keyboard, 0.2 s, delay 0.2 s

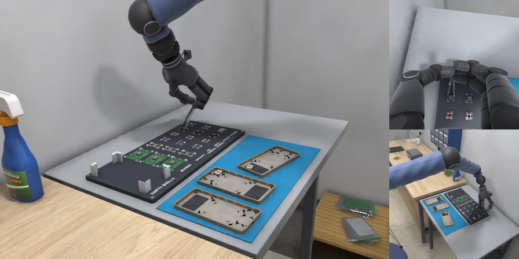R -10 331 1081, 32 82 47, 85 -2 -53, 0, tips 0 -11 159, 15 9 160, -15 9 160. Base. Camera 407, -1 36 93, 100 4 0

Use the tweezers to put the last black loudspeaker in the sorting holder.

> d1 r1 w2 index 0 1 -1
